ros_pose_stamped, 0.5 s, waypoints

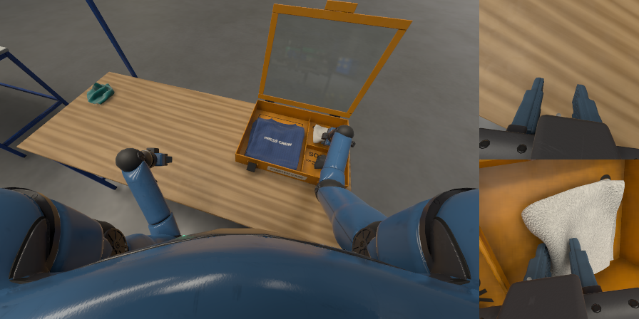R 661 -499 35, 48 -16 -86, 82 -26 50, 27. L 457 340 162, 50 0 -86, 0 -100 0, 39. Base. Head 0 60. Camera 97 0 788, 50 0 -87, 0 -100 0
right_pose: {position: {x: 0.6611, y: -0.4985, z: 0.0348}, orientation: {x: 0.780, y: 0.568, z: 0.153, w: 0.212}}
right_gripper: {position: 0.0267}
left_pose: {position: {x: 0.4567, y: 0.3401, z: 0.1616}, orientation: {x: 0.965, y: 0.000, z: 0.261, w: 0.002}}
left_gripper: {position: 0.0389}
base: {forward: 0.0000, left: 0.0000, turn_left: 0.000}
head: {pan: 0.001, tilt: 1.048}

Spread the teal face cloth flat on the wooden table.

right_pose: {position: {x: 0.6471, y: -0.4945, z: 0.0448}, orientation: {x: 0.782, y: 0.568, z: 0.150, w: 0.208}}
right_gripper: {position: 0.0324}
left_pose: {position: {x: 0.4564, y: 0.3403, z: 0.1614}, orientation: {x: 0.965, y: 0.000, z: 0.261, w: 0.002}}
base: {forward: -0.0005, left: 0.0001, turn_left: 0.000}
head: {pan: 0.003, tilt: 1.046}
